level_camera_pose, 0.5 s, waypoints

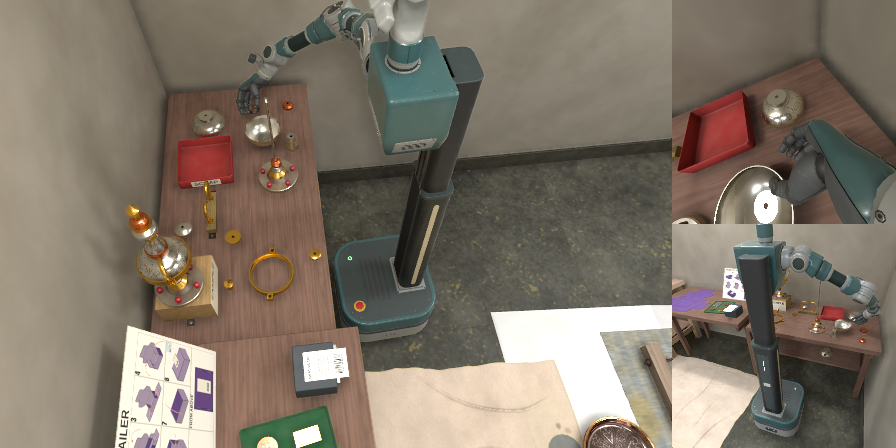R -319 1363 1311, -4 66 -75, -86 36 36, 38, tips 15 21 124, 21 73 125, 4 74 125, -12 74 122, -28 76 109. Base. Camera 2165, 0 86 52, 100 0 0
R420841578496566425414536536038t500500500i500500500m500500500r500500500l500500500 B500500500

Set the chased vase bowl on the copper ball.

R420849570496566425414536536038m500499500
